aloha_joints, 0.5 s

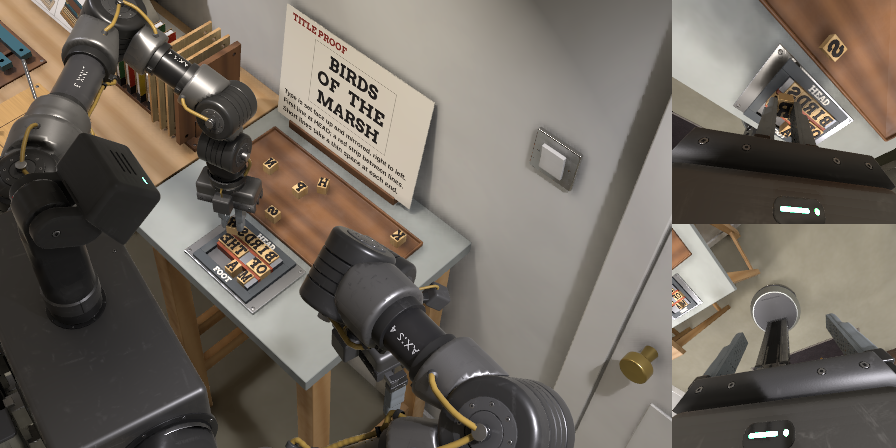R joints 132 31 -89 137 -77 41 -159, 343 -178 1259, 0 0 -100, 0 -100 0, 110. L joints 90 56 -118 118 -65 -13 12, 407 372 919, 0 0 -100, 67 -74 0, 19. Torso joints 834. Camera -18 -676 2347, 33 52 -79, 86 -51 1
[1.575, 0.971, -2.058, 2.060, -1.136, -0.221, 0.208, 0.17, 2.298, 0.539, -1.548, 2.387, -1.343, 0.708, -2.772, 1.00, 0.834]

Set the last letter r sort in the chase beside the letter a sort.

[1.549, 0.924, -2.108, 2.221, -1.124, -0.332, -0.111, 0.00, 2.298, 0.538, -1.547, 2.388, -1.342, 0.708, -2.770, 1.00, 0.834]
